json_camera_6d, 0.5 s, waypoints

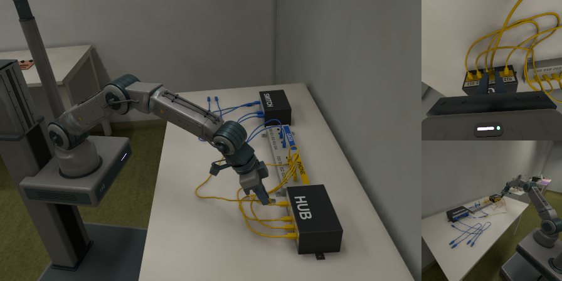R 153 163 1033, 46 76 45, 7 -54 84, 13. Base. Camera 816, -8 -84 -54
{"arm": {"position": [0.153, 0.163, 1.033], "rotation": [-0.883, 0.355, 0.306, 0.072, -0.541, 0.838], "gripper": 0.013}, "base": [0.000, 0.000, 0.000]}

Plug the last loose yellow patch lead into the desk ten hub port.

{"arm": {"position": [0.189, 0.203, 1.072], "rotation": [-0.885, 0.397, 0.243, -0.006, -0.532, 0.846], "gripper": 0.000}, "base": [0.000, 0.000, 0.000]}
